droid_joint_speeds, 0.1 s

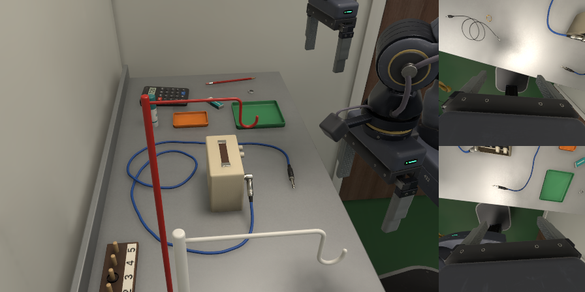R joints 16 -3 14 111 -20 73 4, 337 -291 282, 0 0 -100, 0 -100 0, 110. L joints -32 33 -6 94 -17 63 36, 441 43 211, 0 0 -100, 0 -100 0, 110. Torso joints 527. Base. Camera 778 390 623, -24 -77 -60, -95 30 0

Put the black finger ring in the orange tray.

[-0.01, 0.00, 0.01, 0.00, 0.00, 0.00, 0.02, 0.00, 0.01, -0.01, 0.00, 0.01, 0.00, -0.01, -0.01, 0.00, 0.000, 0.126, 0.043, 0.41]
